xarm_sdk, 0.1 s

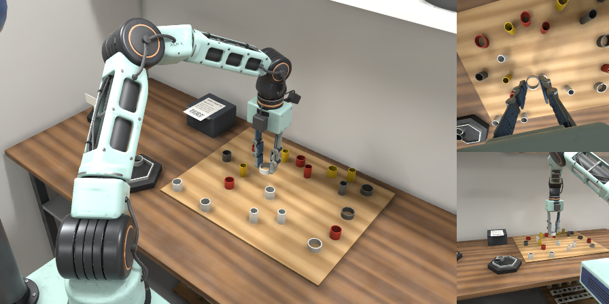R 592 63 102, 1 0 -100, 5 -100 0, 33. Base. Camera -261 -518 907, 61 51 -60, 65 -76 1
arm.set_servo_cartesian([591.7, 63.0, 102.5, -179.9, -0.4, 3.0])
arm.set_gripper_position(204)
base.move(0.0, 0.0, 0.0)

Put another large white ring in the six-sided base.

arm.set_servo_cartesian([562.5, 106.2, 104.2, -179.8, 0.1, 8.0])
arm.set_gripper_position(180)
base.move(0.0, -0.1, 0.0)
